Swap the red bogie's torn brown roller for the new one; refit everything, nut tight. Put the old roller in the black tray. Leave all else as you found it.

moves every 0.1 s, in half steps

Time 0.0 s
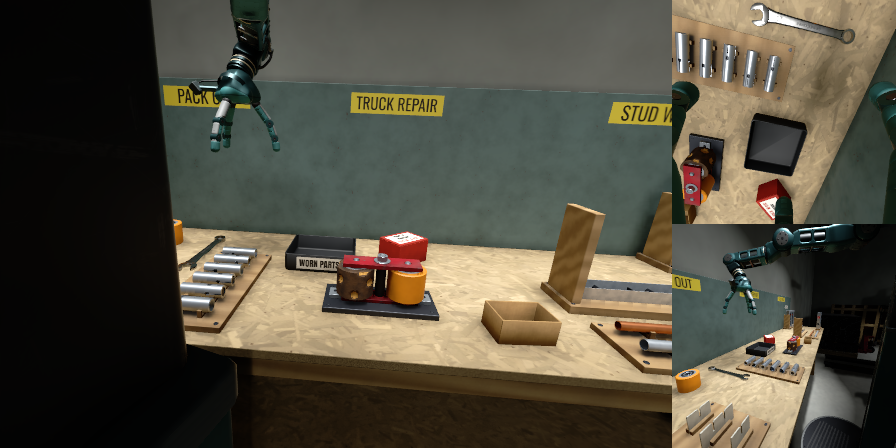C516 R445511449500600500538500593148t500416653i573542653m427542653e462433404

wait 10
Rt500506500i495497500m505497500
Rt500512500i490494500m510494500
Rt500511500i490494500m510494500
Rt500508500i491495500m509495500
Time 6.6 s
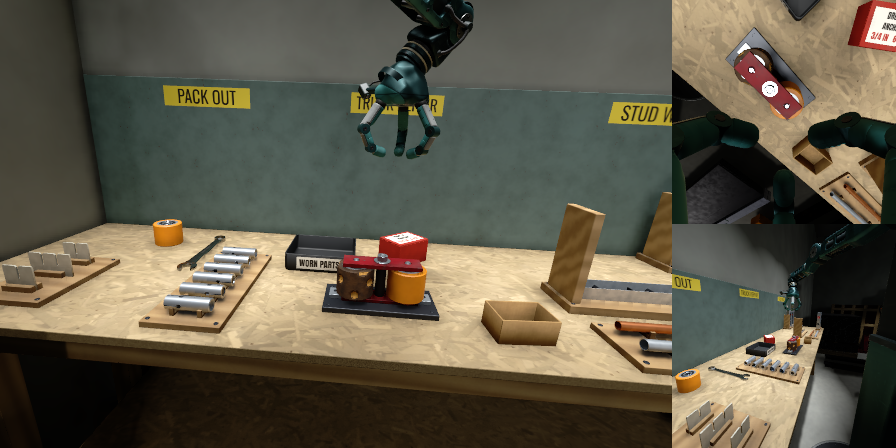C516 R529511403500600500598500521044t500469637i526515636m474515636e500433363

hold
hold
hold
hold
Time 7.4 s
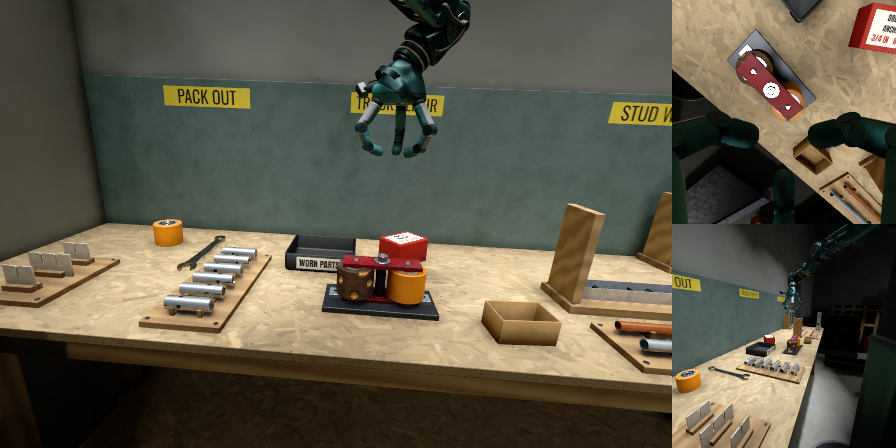C516 R528511403500600500598500521044t500469637i526515636m474515636e500433363

R510508500498508494500
R520514499497514490500
R526518500494522487500
R530522499492530484500
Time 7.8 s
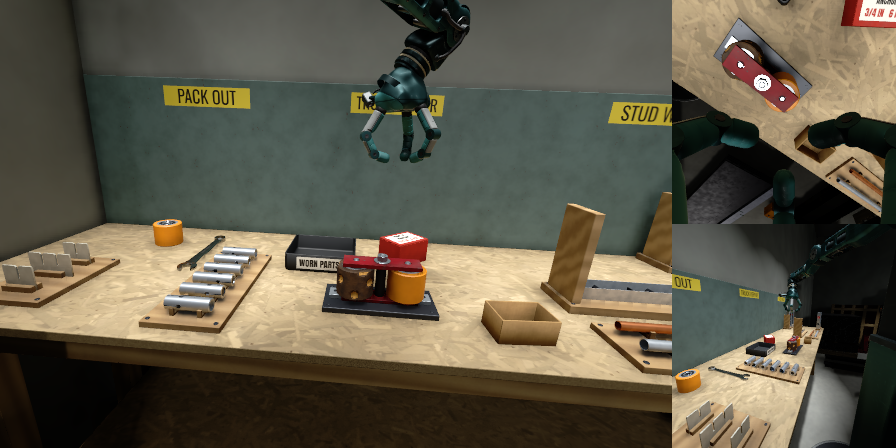C516 R532514403507600496599493509044t500469637i526515636m474515636e500435363

R533524499492536481500e494556492
R534526498492542478500e491560489
R533528493494548477500e491564489
R531528490495554478500e487564485
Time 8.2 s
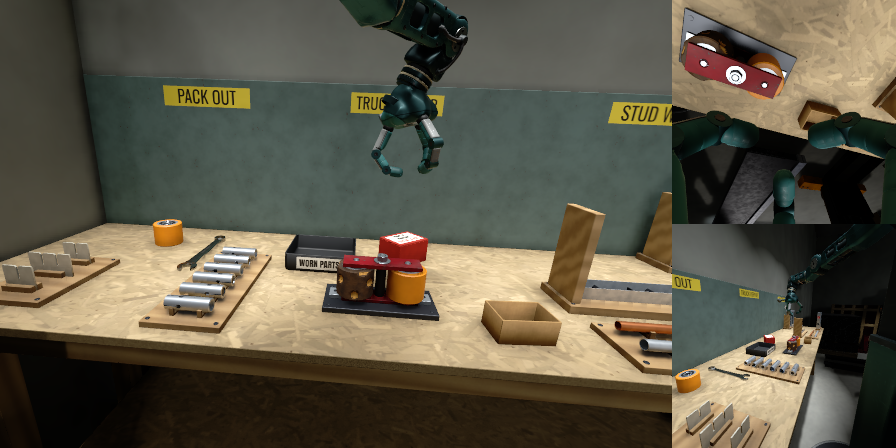C516 R539520401520597485595477477044t500469637i526515636m474515636e498447361

R525528487498558478500e485570481
R518526488499562480500e478572477
R509524485503566482500e475574476
R497522484506570485500
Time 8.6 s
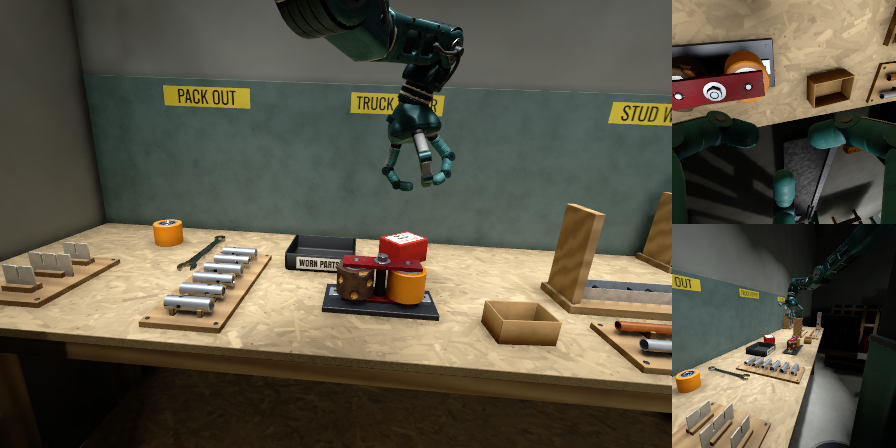C516 R543525398524594475570466438044t500469637i526515636m474515636e494462356

R490520485510570487500
R483518486514570491500
R476514486516568494500
R471510490519564498500
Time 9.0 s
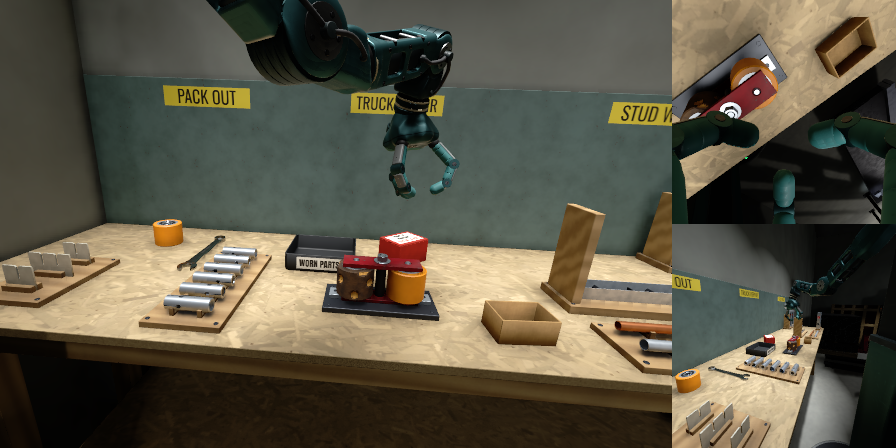C516 R539528395517595474534470411044t500469637i526515636m474515636e488477350

R466508494521560501500
R465504495523556502500
R465500498522550505500
R467496501522544505500
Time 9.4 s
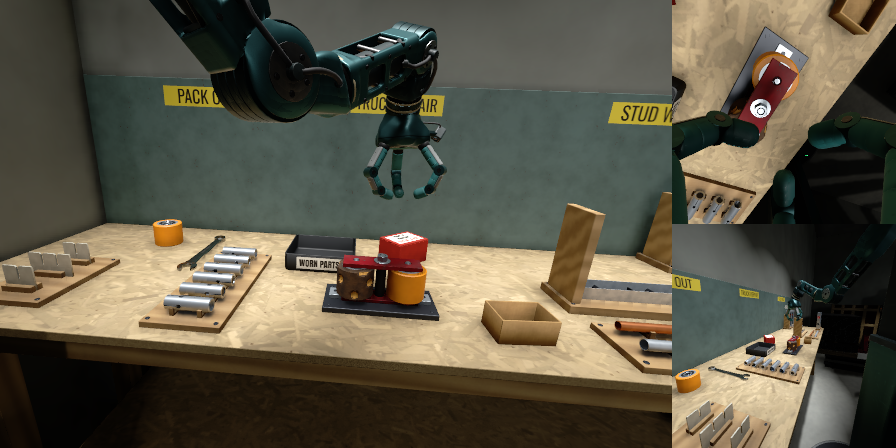C516 R532529395507599485495485401044t500469637i526515636m474515636e480487342

R472494500519536505500
R476494502517530504500
R481496502514522504500
R486496501511516504500
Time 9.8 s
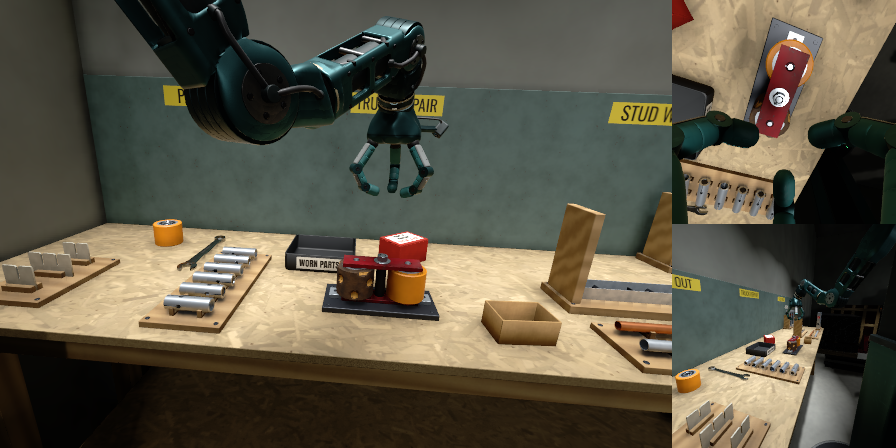C516 R526528395501600498471498404044t500469637i526515636m474515636e475493338

R490498500505510503500
hold
R500500500500500500500
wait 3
R500508500e500510500
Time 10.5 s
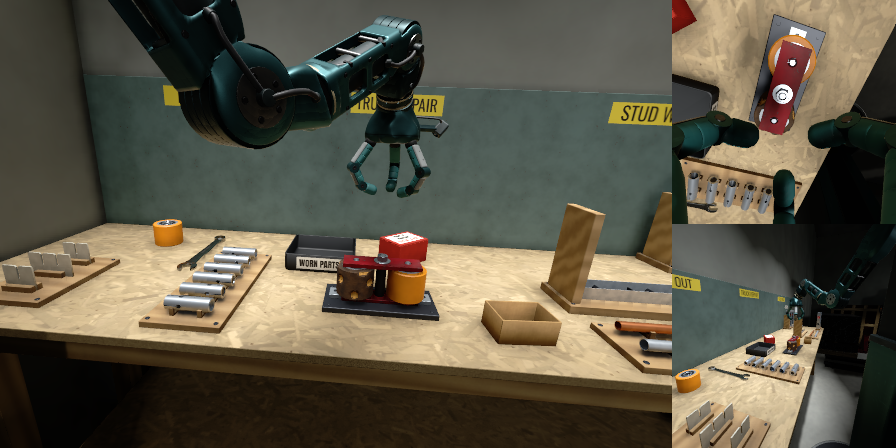C516 R525528396500600500468500405044t500469637i526515636m474515636e474494337

R500522500e500524500
R500538500e500538500
R500550500e499544498
R500556500e497546497
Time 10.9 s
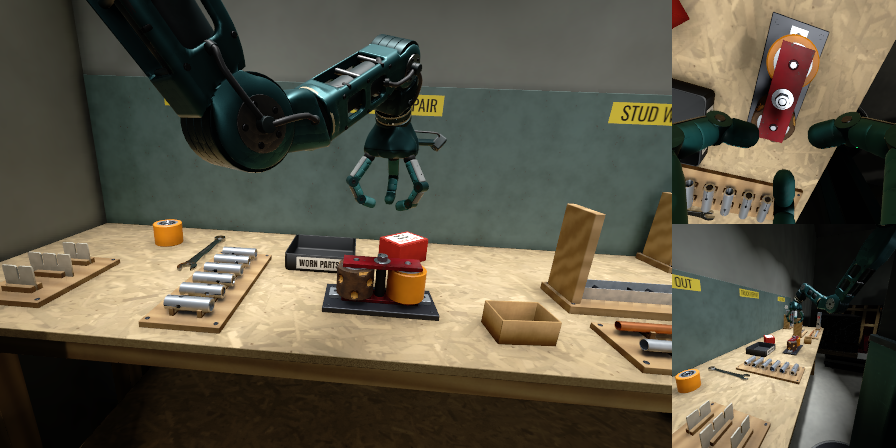C516 R525535396500600500468500405044t500469637i526515636m474515636e474501337

R500548500e499544498
R500542500e500544500
R500540500e500544500
R500534500e501542502
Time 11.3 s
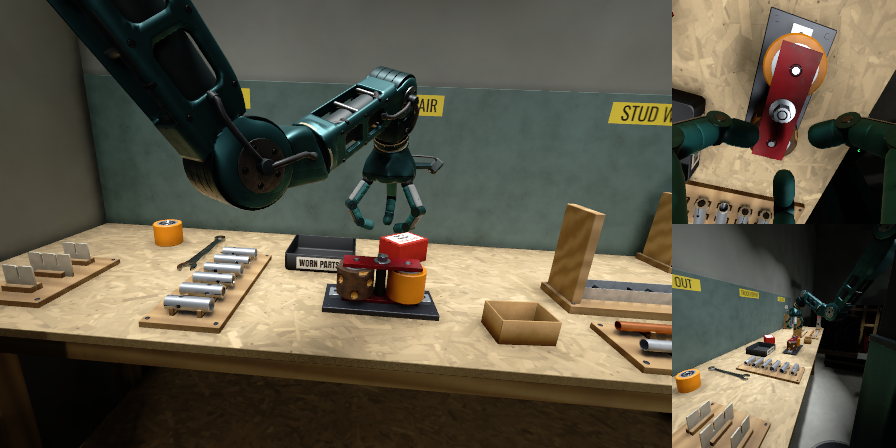C516 R525545396500600500468500405044t500469637i526515636m474515636e474510337

R500520500e504530502
hold
hold
hold
